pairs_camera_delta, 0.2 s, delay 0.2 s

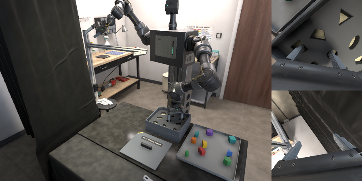R -374 -469 1388, -84 45 30, -33 1 -95, 110. L 295 223 1249, 4 90 43, -99 9 -11, 85. Base. Camera 815, -4 -90 -43

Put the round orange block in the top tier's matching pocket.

R: position x=+0 y=+0 z=+0 | L: position x=+0 y=-27 z=-14 | base forward=+0 left=+0 turn_left=+0.0
